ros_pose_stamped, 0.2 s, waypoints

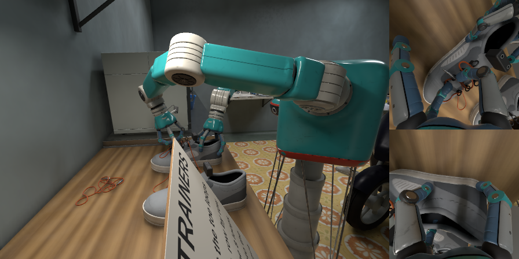R 371 172 53, 10 39 -92, -99 16 -3, 91, tips 0 -57 123, 59 0 123, 0 48 123, -54 0 123. L 485 234 91, -33 -16 -93, -70 -62 36, 13, tips 0 14 111, 92 0 111, 0 -13 111, -96 0 109. Base. Camera 100 817 364, 43 -85 -30, -89 -45 -3
right_pose: {position: {x: 0.3705, y: 0.1722, z: 0.0534}, orientation: {x: -0.635, y: 0.745, z: 0.119, w: 0.166}}
right_gripper: {position: 0.0914}
right_thumb: {thumb_x: 0.0000, thumb_y: -0.0569, thumb_z: 0.1228}
right_index: {index_x: 0.0586, index_y: 0.0000, index_z: 0.1232}
right_middle: {middle_x: 0.0000, middle_y: 0.0479, middle_z: 0.1228}
right_ring: {ring_x: -0.0537, ring_y: 0.0000, ring_z: 0.1229}
left_pose: {position: {x: 0.4850, y: 0.2335, z: 0.0913}, orientation: {x: 0.891, y: -0.414, z: -0.120, w: 0.144}}
left_gripper: {position: 0.0134}
left_thumb: {thumb_x: 0.0000, thumb_y: 0.0136, thumb_z: 0.1112}
left_index: {index_x: 0.0925, index_y: 0.0000, index_z: 0.1115}
left_middle: {middle_x: 0.0000, middle_y: -0.0132, middle_z: 0.1105}
left_ring: {ring_x: -0.0956, ring_y: 0.0000, ring_z: 0.1089}
base: {forward: 0.0000, left: 0.0000, turn_left: 0.000}

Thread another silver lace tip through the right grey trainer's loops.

right_pose: {position: {x: 0.3699, y: 0.1723, z: 0.0526}, orientation: {x: -0.635, y: 0.744, z: 0.125, w: 0.163}}
right_gripper: {position: 0.0766}
right_thumb: {thumb_x: 0.0000, thumb_y: -0.0208, thumb_z: 0.1177}
right_index: {index_x: 0.0146, index_y: -0.0130, index_z: 0.1172}
right_middle: {middle_x: -0.0070, middle_y: 0.0149, middle_z: 0.1140}
right_ring: {ring_x: -0.0057, ring_y: -0.0120, ring_z: 0.1099}
left_pose: {position: {x: 0.4850, y: 0.2274, z: 0.0808}, orientation: {x: 0.893, y: -0.411, z: -0.148, w: 0.111}}
left_gripper: {position: 0.0136}
left_index: {index_x: 0.0965, index_y: 0.0000, index_z: 0.1085}
left_middle: {middle_x: 0.0000, middle_y: -0.0134, middle_z: 0.1107}
left_ring: {ring_x: -0.0965, ring_y: 0.0000, ring_z: 0.1082}
